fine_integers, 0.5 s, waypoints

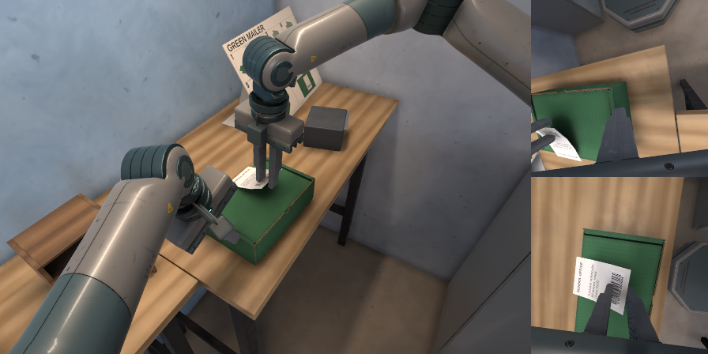R 644 -102 110, 6 -1 -100, -100 5 -6, 22. L 631 44 78, -2 -39 -92, 4 92 -39, 0. Base. Camera 353 309 574, 43 -60 -67, -83 -56 -3
64379,-10208,11046,-21357,22484,-797,2215,63109,4352,7792,-681,-30693,6229,0,0,0,0

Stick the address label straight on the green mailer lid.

64836,-10229,10886,-21504,22593,-451,2215,63130,4412,6918,-652,-30731,6008,0,-4,9,-2
